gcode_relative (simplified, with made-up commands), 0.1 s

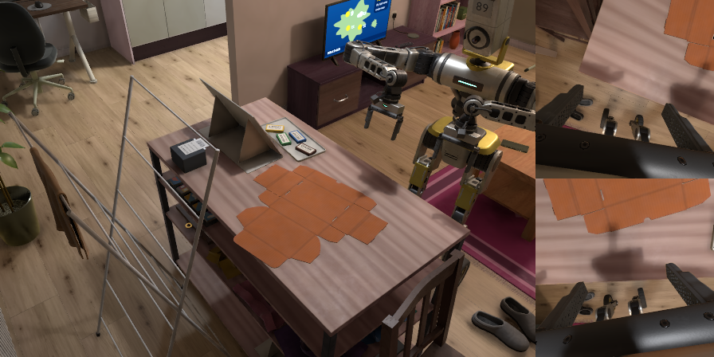R 435 -163 1091, 26 0 -96, -1 -100 0, 110. L 436 127 1091, 26 0 -97, 0 -100 0, 110. Base. Camera 1792 546 2058, -56 -54 -63, -69 72 -1

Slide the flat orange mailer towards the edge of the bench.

M100 (base) 0.0 -0.5 -1.9
